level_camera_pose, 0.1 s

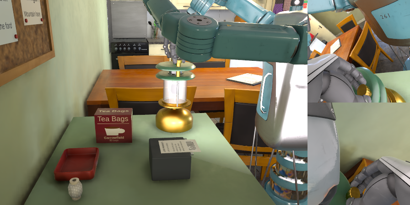R 80 153 1053, 0 100 0, -85 0 53, 19, tips 16 29 124, 24 63 126, 6 63 125. L 90 153 936, 0 100 0, -72 0 -69, 20, tips 15 -29 125, 24 -64 125, 7 -64 126. Base. Camera 441, 0 32 95, 100 0 0
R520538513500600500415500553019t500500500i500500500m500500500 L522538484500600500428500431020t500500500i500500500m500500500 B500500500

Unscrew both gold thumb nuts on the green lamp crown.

R520538513501600500413501550003t500510497i499495498m500497498 L522538484500600500430500429003t501487496i499505498m499507497
